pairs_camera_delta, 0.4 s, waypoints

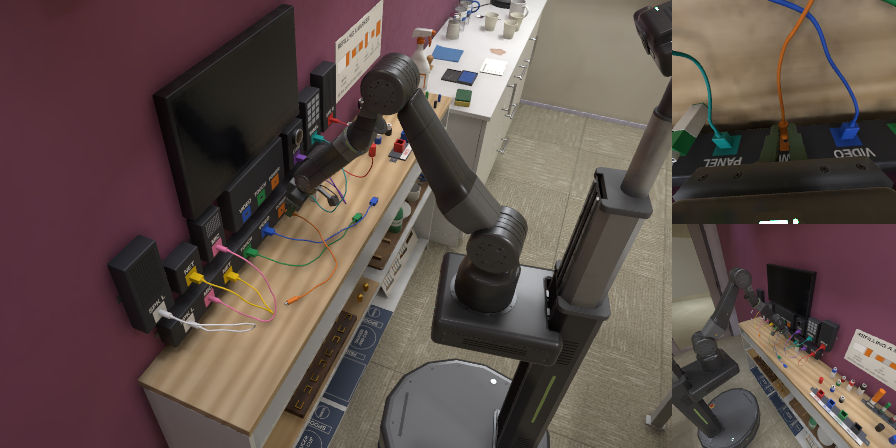R -131 -39 1604, -40 54 74, -42 61 -67, 11. Base. Camera 1113, 0 -74 -67

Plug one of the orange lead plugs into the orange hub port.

position x=-10 y=-4 z=+3 grip=-11 | base forward=+0 left=+0 turn_left=+0.0
